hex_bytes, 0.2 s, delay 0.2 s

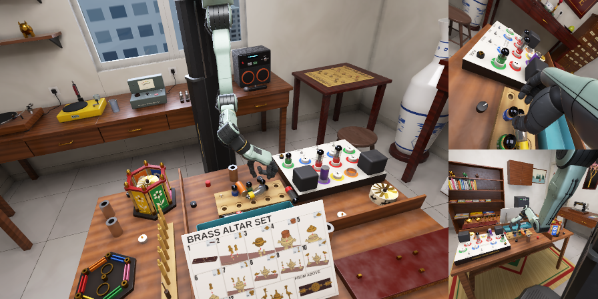R 92 709 818, 1 100 0, 99 -1 -10, 42, tips 19 26 149, 31 86 150, 8 87 150, -13 48 80. Base. Camera 818, -6 56 82, 99 10 0

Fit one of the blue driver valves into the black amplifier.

80481880580A7FF800A27800800800800800800800800800800800800800800800
